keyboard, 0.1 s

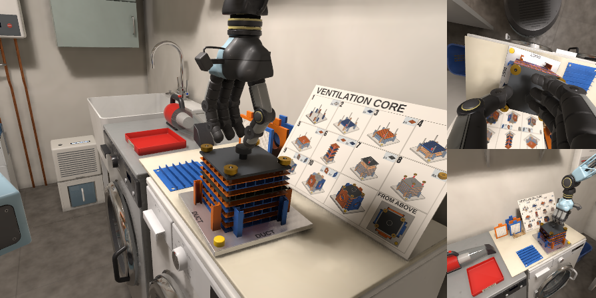R 37 175 548, 0 100 0, -63 0 78, 34, tips 0 -30 176, 30 27 178, 0 28 178, -30 27 178. Base. Camera 402, 1 36 93, 100 -3 0

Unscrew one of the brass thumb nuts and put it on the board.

> d2 w4 e9 x1
